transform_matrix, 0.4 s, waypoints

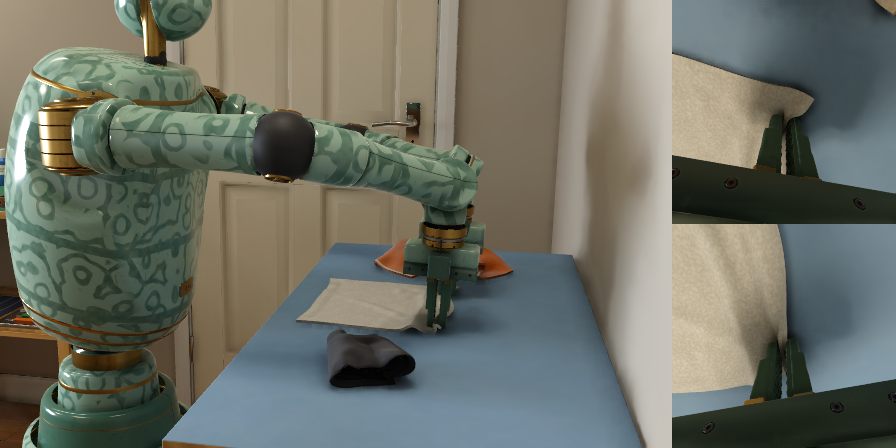R 608 -89 815, -4 1 -100, 100 -3 -4, 7. L 613 86 815, -5 1 -100, 100 -2 -5, 7. Base. Camera 684 -1292 1217, -19 96 -21, 98 20 1
right matrix: 0.031 0.999 -0.042 0.608 0.999 -0.031 0.007 -0.089 0.006 -0.042 -0.999 0.815; gripper: 0.007
left matrix: 0.017 0.999 -0.050 0.613 1.000 -0.017 0.008 0.086 0.007 -0.050 -0.999 0.815; gripper: 0.007
base: 0.000 0.000 0.000

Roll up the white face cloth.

right matrix: 0.031 0.983 0.182 0.591 1.000 -0.030 -0.010 -0.088 -0.005 0.182 -0.983 0.835
left matrix: 0.014 0.983 0.183 0.596 1.000 -0.017 0.013 0.087 0.016 0.182 -0.983 0.835
